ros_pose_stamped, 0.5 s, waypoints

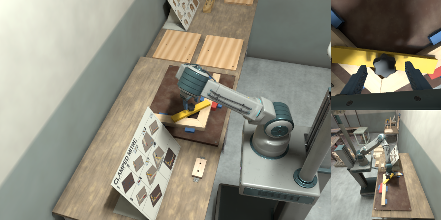R 441 -258 109, -1 1 -100, -59 -81 0, 68. Base. Camera 273 906 1346, 17 -65 -74, -98 -20 -5
pose: {position: {x: 0.4408, y: -0.2577, z: 0.1087}, orientation: {x: -0.951, y: 0.310, z: 0.005, w: 0.002}}
gripper: {position: 0.0684}
base: {forward: 0.0000, left: 0.0000, turn_left: 0.000}

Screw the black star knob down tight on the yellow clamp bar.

pose: {position: {x: 0.4208, y: -0.2458, z: 0.2042}, orientation: {x: -0.951, y: 0.309, z: 0.005, w: 0.002}}
base: {forward: 0.0000, left: 0.0000, turn_left: 0.001}
